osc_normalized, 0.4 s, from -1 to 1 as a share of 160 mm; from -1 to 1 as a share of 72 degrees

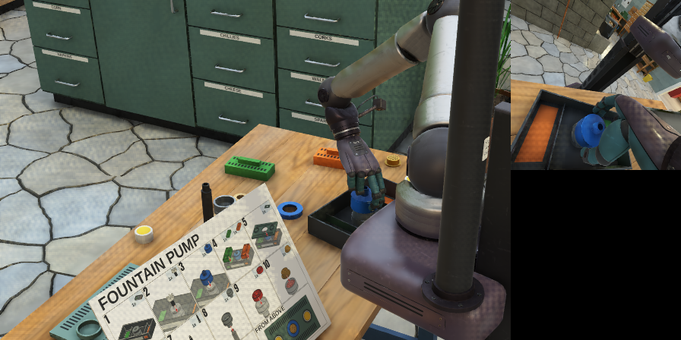R 383 -243 72, 1 0 -100, -93 37 -1, 69, tips 15 5 124, 24 89 125, 6 89 125, -10 40 66, -22 39 60. Base. Camera -493 985 1017, 61 -61 -50, -73 -68 -4

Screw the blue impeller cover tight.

[-0.002, -0.004, 0.005, 0.000, 0.001, 0.034, -0.43, 0.000, 0.000, 0.000, 0.000, 0.000, 0.000, 0.000, 0.000, 0.000, 0.000, 0.000, 0.000, 0.000, 0.000, 0.000, 0.000, 0.000, 0.000]
